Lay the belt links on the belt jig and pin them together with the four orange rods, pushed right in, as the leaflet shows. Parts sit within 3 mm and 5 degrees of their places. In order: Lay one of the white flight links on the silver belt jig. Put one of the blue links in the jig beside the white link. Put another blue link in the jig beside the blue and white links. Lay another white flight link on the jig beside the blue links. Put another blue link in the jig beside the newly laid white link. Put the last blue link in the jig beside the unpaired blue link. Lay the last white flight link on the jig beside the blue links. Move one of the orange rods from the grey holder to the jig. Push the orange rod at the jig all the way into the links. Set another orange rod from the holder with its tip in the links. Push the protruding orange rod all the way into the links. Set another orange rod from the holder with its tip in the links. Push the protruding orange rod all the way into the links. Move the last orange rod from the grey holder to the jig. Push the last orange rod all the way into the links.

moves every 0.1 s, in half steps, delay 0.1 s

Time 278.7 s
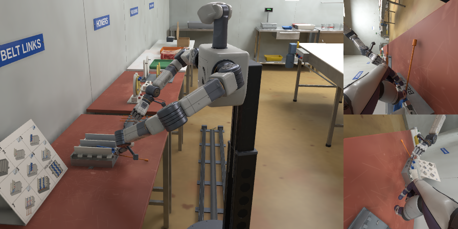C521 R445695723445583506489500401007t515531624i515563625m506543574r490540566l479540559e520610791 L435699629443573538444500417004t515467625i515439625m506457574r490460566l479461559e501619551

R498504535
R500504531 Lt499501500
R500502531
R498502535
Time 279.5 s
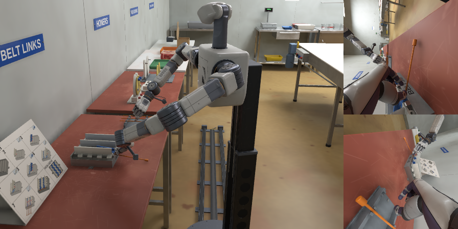C521 R446695737445583506489500401007t515531624i515563625m506543574r490540566l479540559e522600793 L435699629443573538444500417005t515467624i515439625m506457574r490460566l479461559e501619551

R497502514
R497502514
R499502515e501494503
R498500517e508498502 Le498502504
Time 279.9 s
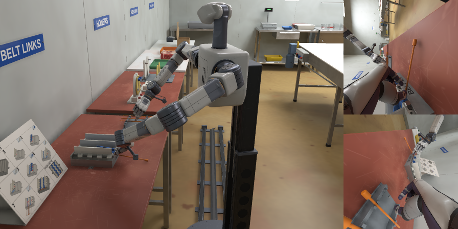C521 R445696740444583506489500401007t515531624i515563625m506543574r490540566l479540559e522598793 L435699629443573538444500417005t515467624i515439625m506457574r490460566l479461559e501619551

R500502518e512504504 Le497502501
R500504518
R498500517
R497500519
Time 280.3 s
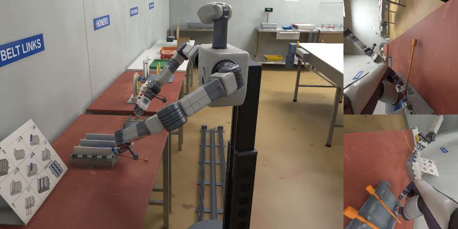C521 R446696744445583506489500401007t515531624i515563625m506543574r490540566l479540559e524599794 L435699629443573538444500417005t515468624i515439625m506457574r490460566l479461559e501619551

R498500521
R499502524
R500502518 Lt501500500
hold
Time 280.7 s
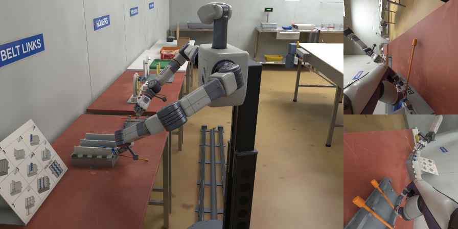C521 R446696748445583506489500401007t515531624i515563625m506543574r490540566l479540559e527600794 L435699629443573538444500417005t515468624i515439625m506457574r490460566l479461559e501619551

R499502502
Lt500499500
hold
L499500502
L501496503
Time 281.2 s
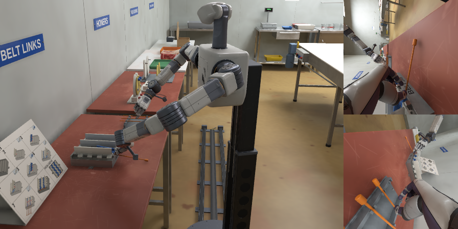C521 R446696748445583506489500401007t515531624i515563625m506543574r490540566l479540559e528600795 L435699629443573538444500417005t515467624i515439625m506457574r490460566l479461559e501619551

L502488501
L503482499
L504480497
L505482498
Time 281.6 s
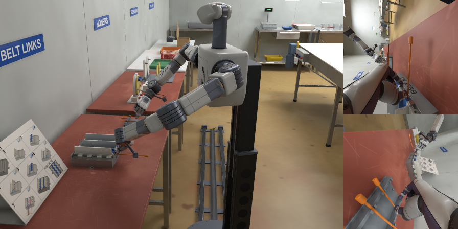C521 R446696748445583506489500401007t515531624i515563625m506543574r490540566l479540559e528600795 L435696629444573538444500417004t515467624i515439625m506457574r490460566l479461559e501616550

L513486497
L523492498
L544498497
L564500496
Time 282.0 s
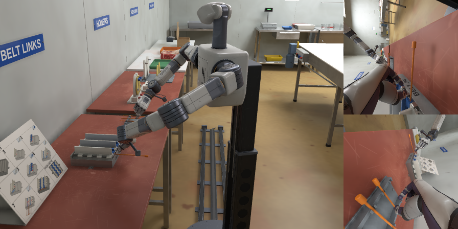C521 R446696748445583506489500401007t515531624i515563625m506543574r490540566l479540559e528600795 L440694629443573538444500417004t515467624i515439625m506457574r490460566l479461559e503614546

L586500493
L598500490
L605502491
L605502491
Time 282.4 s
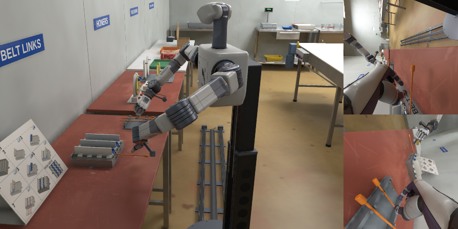C521 R446696748445583506489500401007t515531624i515563625m506543574r490540566l479540559e528600795 L460694627443573538444500417004t515467624i515439625m506457574r490460566l479461559e512611536

L595500493
L581500493
L565508494
L545518495
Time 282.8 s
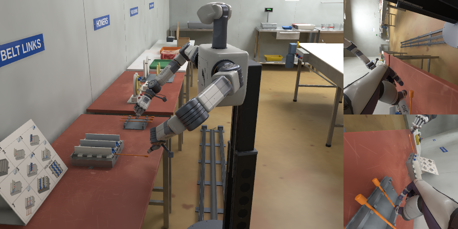C521 R446696748445583506489500401007t515531624i515563625m506543574r490540566l479540559e528600795 L478694625443573538444500417004t515467624i515439625m506457574r490460566l479461559e521609530

L528524498
L513524500
L504514500
hold
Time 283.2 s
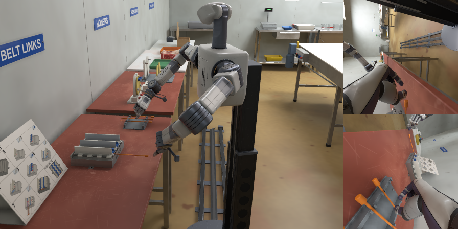C521 R446696748445583506489500401007t515531624i515563625m506543574r490540566l479540559e528600795 L482699624443573538444500417004t515467624i515439625m506457574r490460566l479461559e523612530

L500500500
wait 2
L495502502
L489506504
L483510507
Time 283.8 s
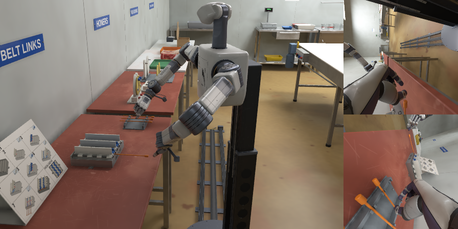C521 R446696748445583506489500401007t515531624i515563625m506543574r490540566l479540559e528600795 L481699625443573538444500417004t515467624i515439625m506457574r490460566l479461559e522613530

L479512507
L480508508
L484504505
L481502502
